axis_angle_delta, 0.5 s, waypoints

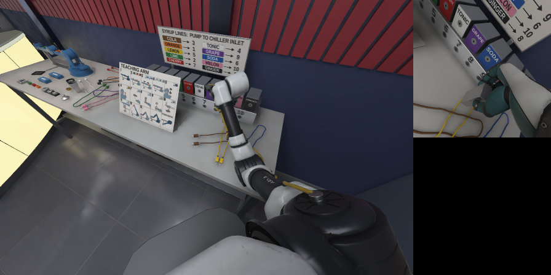R 551 -371 153, 1 0 -100, 88 -48 0, 31, tips 16 24 124, 21 70 125, 4 70 125, -12 64 122, -28 77 109. Base. Head -25 48. Camera 80 -38 600, 58 -28 -76, -42 -91 1

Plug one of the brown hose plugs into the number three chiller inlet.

position: -7.5 -9.0 0.6; rotation: -0.01 0.01 -1.00 23.6; gripper: 1.6; thumb: 0.2 2.1 -0.6; index: 0.0 -1.3 -0.3; middle: 0.0 -0.9 -0.3; ring: 0.0 0.0 0.0; little: 0.0 -0.4 0.0
base: 0.0 0.0 0.0
